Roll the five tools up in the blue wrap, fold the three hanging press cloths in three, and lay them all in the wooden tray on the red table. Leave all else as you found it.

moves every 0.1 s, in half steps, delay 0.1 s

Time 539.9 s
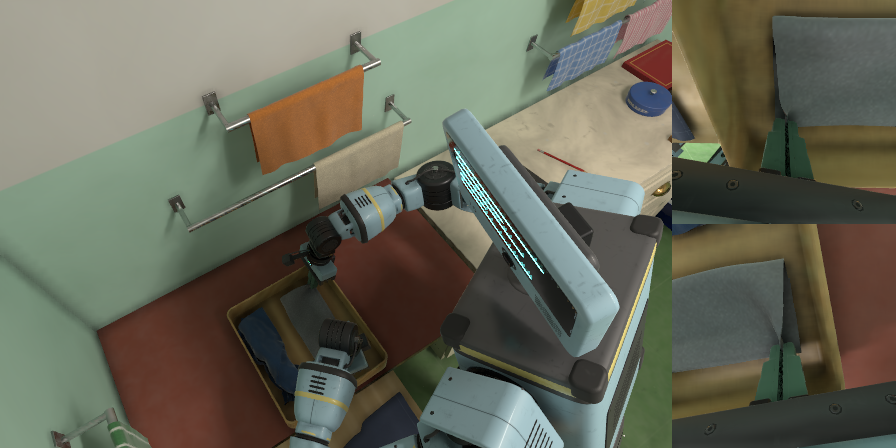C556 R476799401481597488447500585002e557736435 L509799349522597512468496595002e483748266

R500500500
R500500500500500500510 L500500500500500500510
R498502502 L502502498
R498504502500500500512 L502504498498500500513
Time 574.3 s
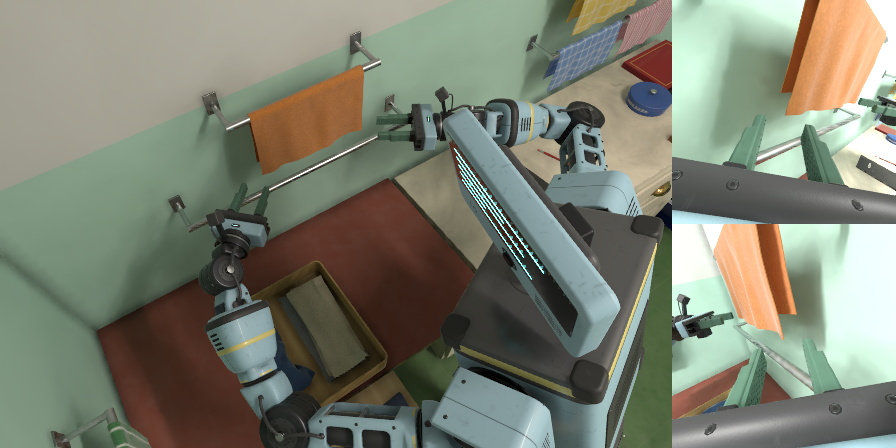C556 R520705456400500499499500600040e647723472 L453705413522500598598500478040e475734296

R466500497 L511498531
R460498497500502500500 L511498537
R460500499 L510498541
R464502501 L507502538
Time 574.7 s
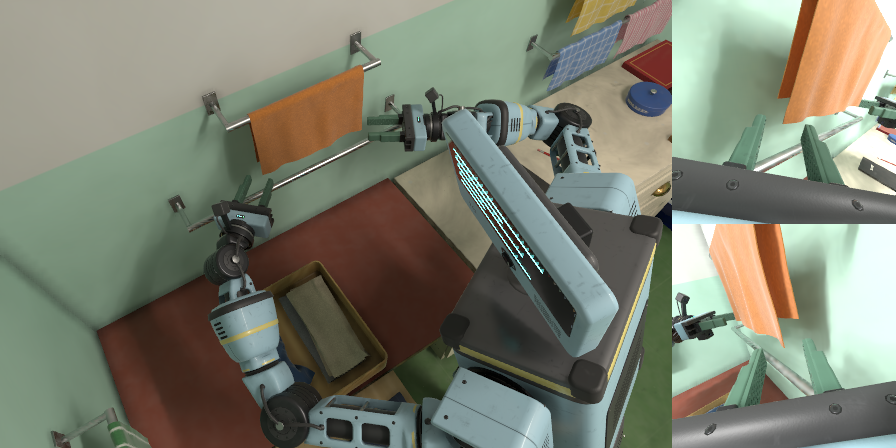C556 R513705456400500500500500600040e640726473 L455705419522500597597501478040e475733301

R474500500 L506500528
R482500500500500500487 L506500518500500500488
R492500497 L503500508
R498500498500500500472 L504500502500500500476
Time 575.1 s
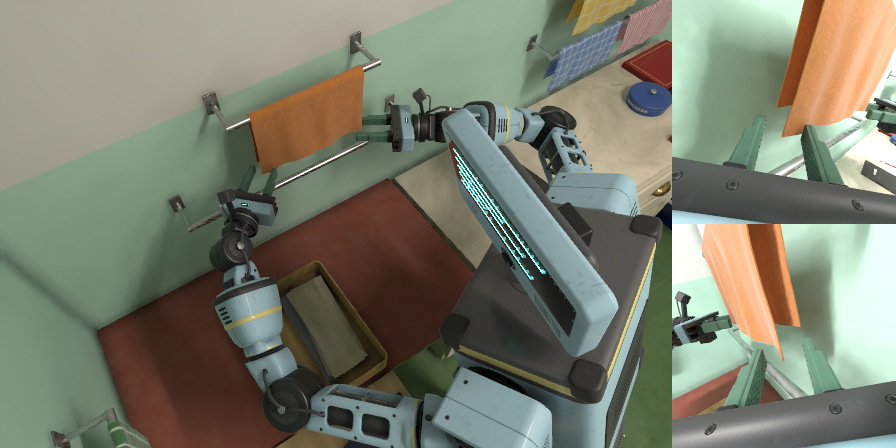C556 R507705456400500500500500600032e632728474 L457705426522500597597501478029e476732307

R500500498
R500500498500500500487 L504500500500500500493
R500500498 L504500500500500498494
R500500498
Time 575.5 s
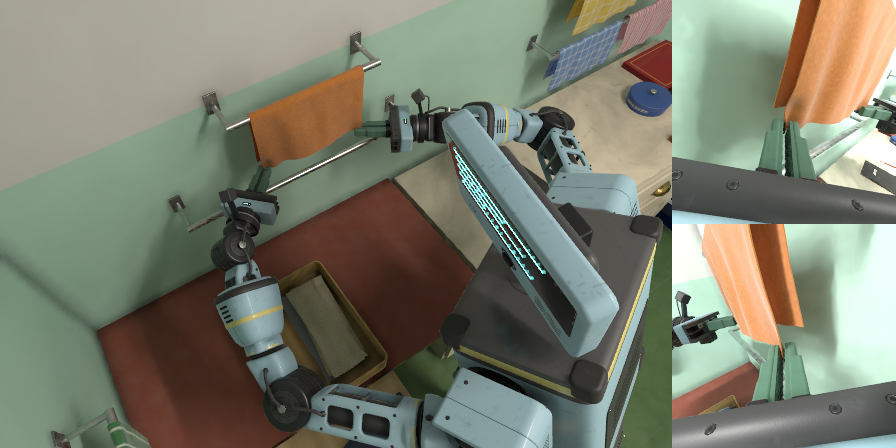C556 R506705455400500500500500600002e632729474 L458705426523500597597501477003e476732307

L502500500500500500495
hold
hold
hold
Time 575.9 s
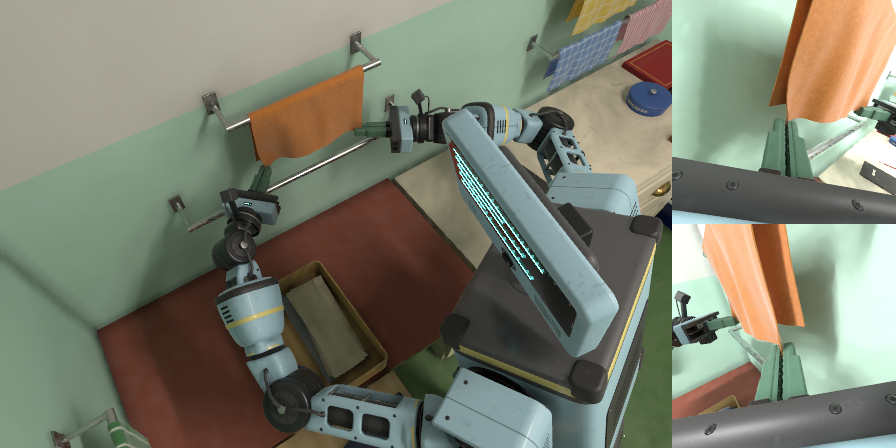C556 R506705455400500500500500600002e632729474 L458705426522500597597500478002e476733306

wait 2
R509494485500494496500 L509494483500498500500
R519486468501488494500 L517488462498498500500
R528476451501484490500 L525478446496498500500
R531468443501480488500 L533470437494498501500
